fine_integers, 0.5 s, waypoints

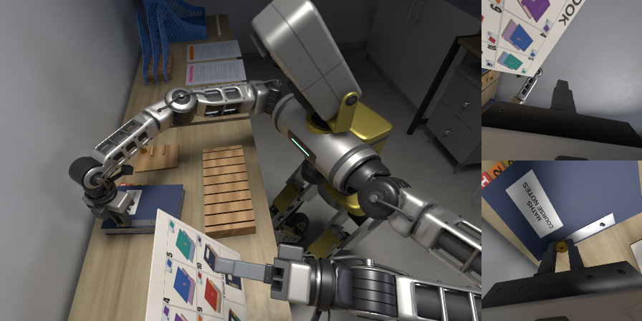R 603 -139 57, -1 0 -100, -71 70 0, 22. L 433 225 318, 78 -63 2, 25 34 90, 0. Base. Camera 470 391 728, -29 -61 -74, -88 47 -5
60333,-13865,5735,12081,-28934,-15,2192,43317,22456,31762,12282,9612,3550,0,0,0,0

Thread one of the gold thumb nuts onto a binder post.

60306,-13964,5636,11926,-29005,-21,3692,43305,22443,31773,12282,9610,3552,0,-5,-3,0
